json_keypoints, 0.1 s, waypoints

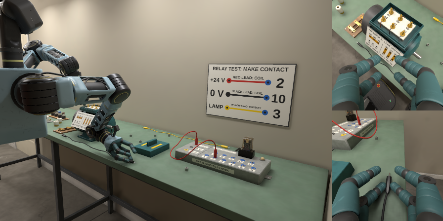R 421 -151 30, 28 -87 -41, -95 -31 0, 24, tips 19 -20 131, 19 20 131, -19 12 132, -19 -11 133. L 363 203 239, 38 42 -82, 75 -66 1, 24, tips 19 20 131, 19 -20 131, -19 -20 131, -19 20 131. Base. Camera -100 -923 413, 68 71 -19, 72 -69 2
{"right": {"points": [386.7, -47.0, 79.0, 441.6, -144.4, 30.3, 399.8, -158.1, 30.3], "thumb": [18.6, -19.7, 131.1], "index": [18.6, 20.5, 131.0], "middle": [-18.6, 12.3, 132.3], "ring": [-18.6, -10.7, 132.5]}, "left": {"points": [317.7, 152.7, 337.6, 379.9, 188.8, 239.1, 346.7, 218.2, 238.8], "thumb": [18.6, 20.2, 131.1], "index": [18.6, -20.3, 130.9], "middle": [-18.6, -20.0, 131.3], "ring": [-18.6, 20.5, 130.9]}, "base": [0.0, 0.0, 0.000]}

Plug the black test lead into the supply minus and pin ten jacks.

{"right": {"points": [390.4, -61.9, 87.6, 446.0, -158.9, 38.6, 403.2, -172.9, 38.6], "thumb": [18.6, -19.7, 131.2], "index": [18.6, 19.8, 131.0], "middle": [-18.6, -2.9, 125.8], "ring": [-18.6, 5.0, 126.1]}, "left": {"points": [316.2, 151.2, 335.7, 378.0, 187.7, 237.1, 345.5, 216.4, 236.9], "thumb": [18.6, 19.8, 131.5], "index": [18.6, -19.7, 131.4], "middle": [-18.6, -20.4, 131.2], "ring": [-18.6, 20.4, 130.6]}, "base": [0.2, -0.5, 0.000]}
